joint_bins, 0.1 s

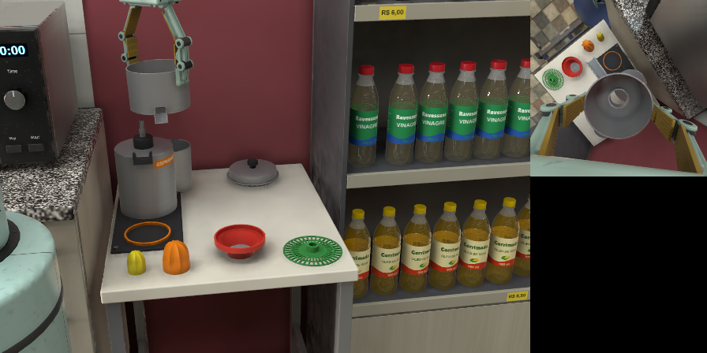R joints 20 35 103 -1 42 23, 737 -266 347, 0 -2 -100, 68 74 -1, 137. Torso joints 165. Camera -703 -308 703, 91 -13 -40, -14 -99 -1

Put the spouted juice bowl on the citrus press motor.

126 130 129 130 125 130 185 128
